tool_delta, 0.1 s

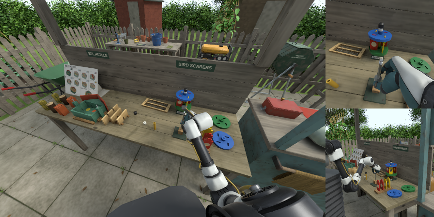R 135 545 468, -44 87 22, 46 0 89, 10, tips 16 28 124, 15 61 126, 6 44 64, -10 42 57, -21 41 52. Base. Camera 689, 0 68 73, 100 0 0

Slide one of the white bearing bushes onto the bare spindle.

R478500538500500500490t501508498i501491498m500500500r500501499l500500500 B500500500
